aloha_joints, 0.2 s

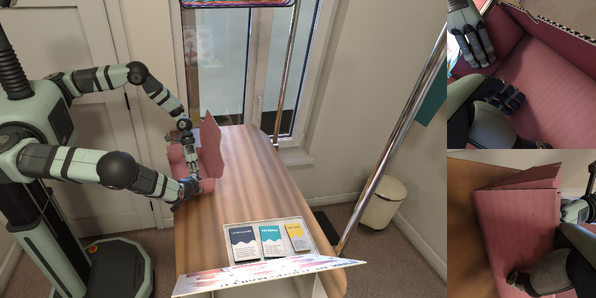R joints 98 25 29 86 -22 -9 -129, 555 -70 891, 55 19 -81, -20 98 9, 5, tips 8 32 104, 18 49 105, 4 49 105, -11 50 102. L joints 104 -1 -3 74 -40 -18 -64, 527 79 876, 0 3 -100, -16 99 3, 58, tips 12 -4 105, 17 -76 105, 3 -74 105, -10 -75 102. Torso joints 809. Base. Camera 491 -814 1661, 17 78 -60, 98 -20 1
[1.811, -0.026, -0.049, 1.293, -0.691, -0.306, -1.109, 0.72, 0.012, -0.004, 0.105, 0.017, -0.076, 0.105, 0.003, -0.074, 0.105, -0.010, -0.075, 0.102, 1.702, 0.429, 0.506, 1.495, -0.381, -0.161, -2.258, 0.06, 0.008, 0.032, 0.104, 0.018, 0.049, 0.105, 0.004, 0.049, 0.105, -0.011, 0.050, 0.102, 0.809, 0.000, 0.000, 0.000]

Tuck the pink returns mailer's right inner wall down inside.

[1.787, -0.037, -0.049, 1.263, -0.670, -0.325, -1.094, 0.77, 0.013, -0.004, 0.105, 0.018, -0.074, 0.106, 0.003, -0.082, 0.107, -0.010, -0.075, 0.102, 1.665, 0.417, 0.506, 1.452, -0.382, -0.174, -2.255, 0.00, 0.012, 0.043, 0.100, 0.017, 0.042, 0.102, 0.004, 0.044, 0.103, -0.010, 0.048, 0.102, 0.808, 0.000, 0.000, 0.000]
